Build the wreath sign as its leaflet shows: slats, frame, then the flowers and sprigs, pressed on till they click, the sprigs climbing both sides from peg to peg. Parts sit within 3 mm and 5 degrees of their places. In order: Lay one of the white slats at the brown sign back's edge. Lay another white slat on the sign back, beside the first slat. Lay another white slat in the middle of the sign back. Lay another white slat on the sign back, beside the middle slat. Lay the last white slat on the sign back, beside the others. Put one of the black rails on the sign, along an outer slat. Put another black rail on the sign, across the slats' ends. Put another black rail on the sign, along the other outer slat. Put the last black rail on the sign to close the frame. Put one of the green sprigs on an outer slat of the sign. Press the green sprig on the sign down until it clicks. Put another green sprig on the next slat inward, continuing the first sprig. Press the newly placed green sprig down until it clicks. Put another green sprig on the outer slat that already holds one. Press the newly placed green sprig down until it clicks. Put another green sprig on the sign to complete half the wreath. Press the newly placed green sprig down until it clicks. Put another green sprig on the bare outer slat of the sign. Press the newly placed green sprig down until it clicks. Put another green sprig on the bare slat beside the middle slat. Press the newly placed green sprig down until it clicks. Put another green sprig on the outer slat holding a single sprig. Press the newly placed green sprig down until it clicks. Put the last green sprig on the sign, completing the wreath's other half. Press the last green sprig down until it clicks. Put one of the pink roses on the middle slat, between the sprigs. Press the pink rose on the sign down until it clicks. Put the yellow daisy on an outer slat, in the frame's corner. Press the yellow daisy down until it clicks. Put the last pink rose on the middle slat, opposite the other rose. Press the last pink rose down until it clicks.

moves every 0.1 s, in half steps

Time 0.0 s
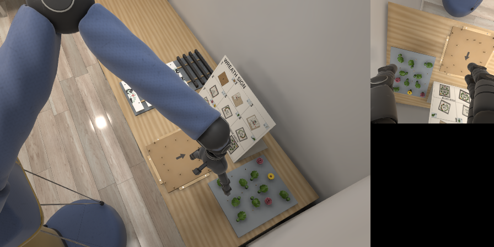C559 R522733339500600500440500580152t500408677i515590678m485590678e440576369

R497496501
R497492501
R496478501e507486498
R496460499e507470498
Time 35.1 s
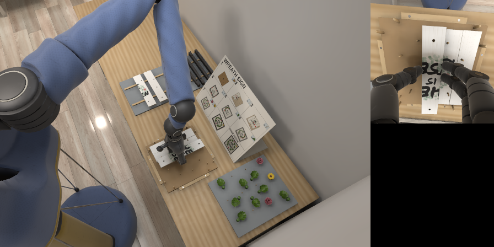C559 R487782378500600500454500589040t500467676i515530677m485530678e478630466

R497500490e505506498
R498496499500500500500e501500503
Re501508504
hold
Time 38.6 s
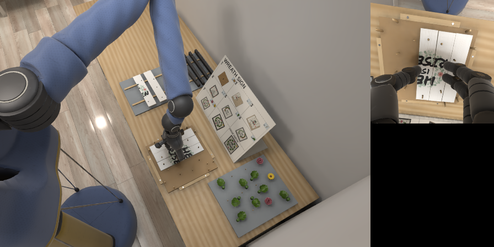C559 R484777384499600500446499584048t500464676i515534678m485534678e471625470

R448486611500450500500
R446496617500444500500
R446498617502444501500
R447498615502446501500e355472544
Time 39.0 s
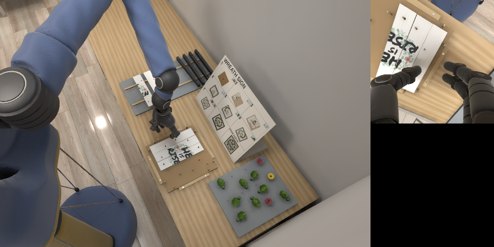C559 R473775408499600500419499558048t500464676i515534678m485535678e441618484

R447498615501446498500e354470533
R446498617501444498500
R444498616501444498500
R444498616500446500500
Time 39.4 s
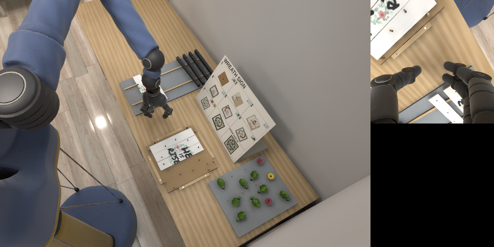C559 R462775433500600500402500521048t500464676i515534678m485535678e409611490

R446498617500446500500
R448498617502446501500e395484497
R447498613502446501500e409484493
R453496602502452501500e403504493
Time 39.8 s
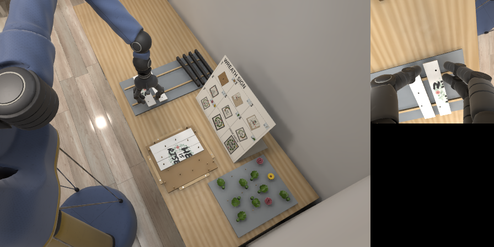C559 R451775458500600500402499482048t500464676i515534678m485535678e385607489

R460496588501458498500e393530492
R464498570501466498500e416530491
R472498556502474501500e453516494
R485498531502484501500e488508498
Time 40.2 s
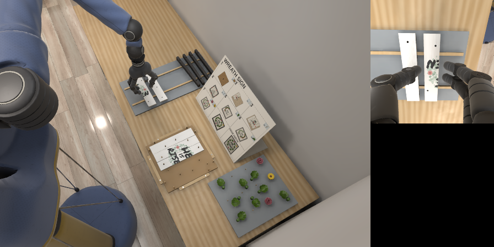C559 R444775474500600499410500457048t500464676i515534678m485535678e368611487

R497498509e502504501
Re504504501
hold
hold
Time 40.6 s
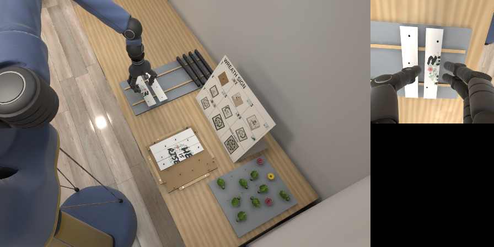C559 R443775475500600500411500454048t500464676i515534678m485535678e367611487

hold
R494514498
R494532498499500502500
R495542496
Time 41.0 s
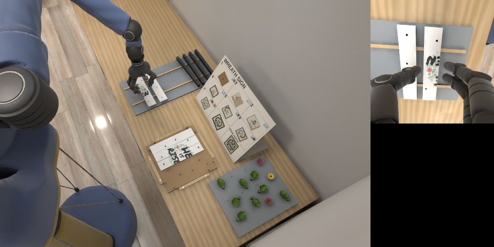C559 R443779475500600500411500455048t500464676i515534678m485535678e367614487

R496540499
R497532497e501538504
R497520497e493540502
R495508496e485536499
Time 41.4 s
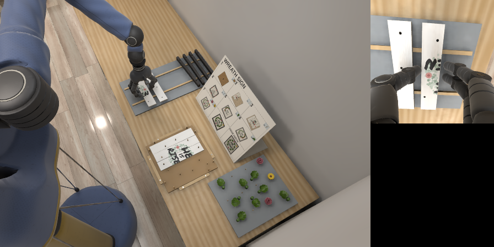C559 R442786476499600499411499455048t500464676i515534678m485535678e367622488

R493502495e480532497
R493496495e488520498
R495498496e500514500
R499502497e504510501
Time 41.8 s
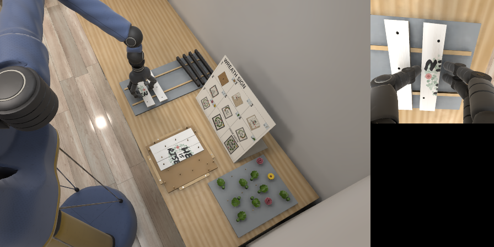C559 R441787475499600499411499454048t500464676i515534678m485535678e363625488

R502508501
hold
hold
hold
Rt500503500i500497500m500497500
